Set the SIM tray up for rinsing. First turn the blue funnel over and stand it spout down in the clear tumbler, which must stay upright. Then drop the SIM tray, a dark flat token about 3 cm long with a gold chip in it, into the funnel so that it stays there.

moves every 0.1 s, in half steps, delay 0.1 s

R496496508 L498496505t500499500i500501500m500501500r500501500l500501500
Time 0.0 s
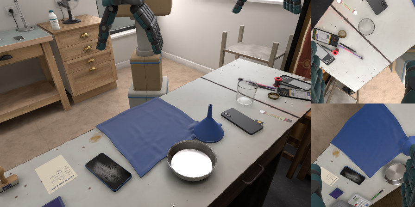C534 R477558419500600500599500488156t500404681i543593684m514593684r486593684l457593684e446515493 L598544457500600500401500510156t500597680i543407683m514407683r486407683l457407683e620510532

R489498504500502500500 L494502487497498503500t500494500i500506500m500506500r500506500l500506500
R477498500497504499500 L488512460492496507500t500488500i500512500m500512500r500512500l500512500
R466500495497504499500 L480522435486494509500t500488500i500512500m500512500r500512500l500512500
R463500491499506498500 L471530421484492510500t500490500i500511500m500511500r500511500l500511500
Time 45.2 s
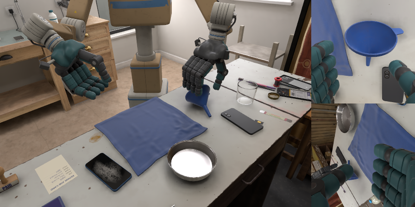C534 R448591414570567475437574523036t500468680i543530683m514530683r486530683l457530683e401567512 L546611440485597479588523541111t500569681i543432684m514432684r486432684l457432684e576581529

L491502541472504480500t500518499i500487500m500487500r500487500l500487500
L490506544472504480500
L490508544472504480500t500507500i500491500m500491500r500491500l500491500
L490508544472504480500t500504500
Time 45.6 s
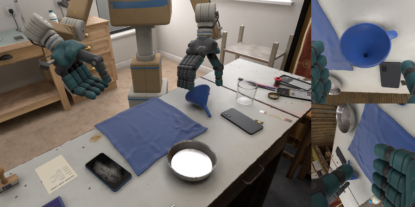C534 R448591414570567475437574523036t500468680i543530683m514530683r486530683l457530683e401567512 L544612448498591459592517534145t500588680i543417684m514417684r486417684l457417684e565593548

L490508544472504480500
L490510546472502480500
L491508543472502480500
L496502527483502487500
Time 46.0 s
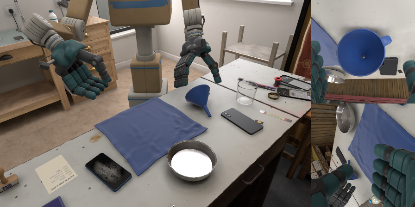C534 R448591414570567475437574523036t500468680i543530683m514530683r486530683l457530683e401567512 L542614458510579439596509528152t500591680i543413684m514413684r486413684l457413684e541598574

L499500509494500494500
L500500500
hold
hold
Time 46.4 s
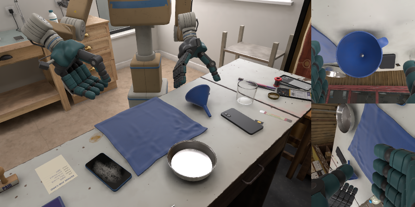C534 R448591414570567475437574523036t500468680i543530683m514530683r486530683l457530683e401567512 L542615459512577437596507528152t500591680i543413684m514413684r486413684l457413684e536598577

hold
L491512486509494501500t500494501i500505500m500505500r500505500l500505500
L485530467520490502500t500494501i500510500m500510500r500510500l500510500
L486540458520490502500t500495500
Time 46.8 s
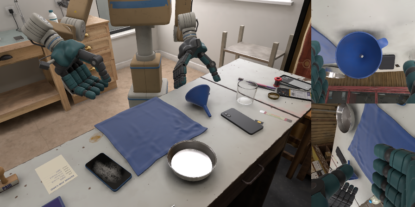C534 R448590415570567474437574523036t500468680i543530683m514530683r486530683l457530683e401567512 L541618456514581443595506532144t500587681i543418684m514418684r486418684l457418684e535598569

R500498500 L492540463515492501500t500496499i500503499m500503499r500503499l500503499
L500534475t500497499i500501499m500501499r500501499l500501499
L504526486t500496500
L503514497i500502500m500502500r500502500l500502500
